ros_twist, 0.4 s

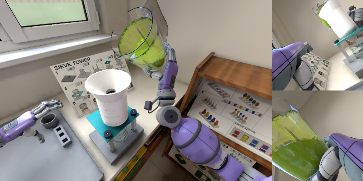R 541 -215 337, 97 16 17, -3 -62 78, 96, tips 18 -6 124, 21 111 119, 1 99 127, -24 90 124. L 529 213 120, 35 -61 -71, -36 61 -71, 96, tips 16 36 106, 21 -130 107, 4 -131 108, -13 -131 105. Base. Head -18 39. Camera 180 -27 506, 74 -24 -63, -31 -95 0

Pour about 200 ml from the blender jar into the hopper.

right_twist: {linear: {x: -0.002, y: 0.006, z: 0.010}, angular: {x: -0.13, y: -0.05, z: 0.00}}
right_gripper: {position: 0.081}
right_thumb: {thumb_x: 0.000, thumb_y: 0.000, thumb_z: 0.000}
right_index: {index_x: 0.000, index_y: 0.000, index_z: 0.000}
right_middle: {middle_x: 0.000, middle_y: 0.000, middle_z: 0.000}
right_ring: {ring_x: 0.000, ring_y: 0.000, ring_z: 0.000}
left_twist: {linear: {x: 0.000, y: 0.000, z: 0.000}, angular: {x: 0.00, y: 0.00, z: 0.00}}
left_gripper: {position: 0.096}
left_thumb: {thumb_x: 0.000, thumb_y: 0.000, thumb_z: 0.000}
left_index: {index_x: 0.000, index_y: 0.000, index_z: 0.000}
left_middle: {middle_x: 0.000, middle_y: 0.000, middle_z: 0.000}
left_ring: {ring_x: 0.000, ring_y: 0.000, ring_z: 0.000}
cmd_vel: {linear: {x: 0.000, y: 0.000}, angular: {z: 0.000}}
head: {pan: 0.00, tilt: 0.00}
